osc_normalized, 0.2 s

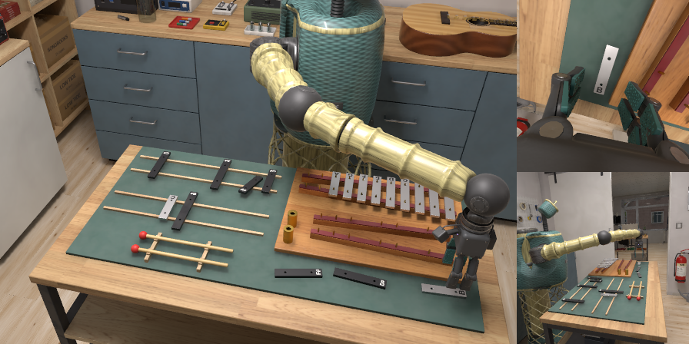R 901 208 89, 0 -1 -100, -98 18 -1, 65. Base. Camera 1680 -253 977, -79 0 -61, -1 100 1

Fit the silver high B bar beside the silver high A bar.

[-0.006, -0.051, 0.022, 0.000, -0.002, -0.013, -0.15, 0.000, 0.000, 0.000]
